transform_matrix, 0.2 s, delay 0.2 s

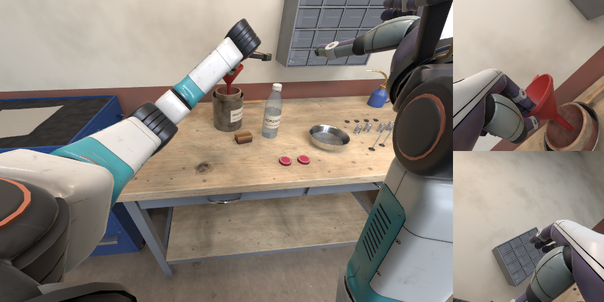R 477 110 425, 53 84 -11, 79 -44 43, 93, tips 15 -10 122, 21 103 119, 4 105 123, -13 105 119, -28 102 98. L 671 501 258, 23 43 -87, -64 -61 -47, 0, tips 16 -40 121, 25 -53 121, 9 -53 122, -8 -29 64, -17 -31 56. Camera 109 55 453, 60 49 -63, 64 -77 0
right matrix: -0.318 0.789 0.526 0.477 0.316 -0.435 0.843 0.110 0.894 0.435 -0.111 0.425; gripper: 0.093; thumb: 0.015 -0.010 0.122; index: 0.021 0.103 0.119; middle: 0.004 0.105 0.123; ring: -0.013 0.105 0.119; little: -0.028 0.102 0.098
left matrix: 0.736 -0.637 0.229 0.671 -0.664 -0.613 0.428 0.501 -0.133 -0.467 -0.874 0.258; gripper: 0.000; thumb: 0.016 -0.040 0.121; index: 0.025 -0.053 0.121; middle: 0.009 -0.053 0.122; ring: -0.008 -0.029 0.064; little: -0.017 -0.031 0.056

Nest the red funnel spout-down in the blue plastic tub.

right matrix: -0.318 0.788 0.527 0.477 0.316 -0.436 0.843 0.109 0.894 0.435 -0.110 0.425
left matrix: 0.735 -0.637 0.230 0.669 -0.665 -0.613 0.428 0.502 -0.132 -0.467 -0.874 0.197; thumb: 0.020 -0.065 0.107; index: 0.022 -0.045 0.118; middle: 0.005 -0.039 0.114; ring: -0.008 -0.029 0.063; little: -0.017 -0.031 0.057
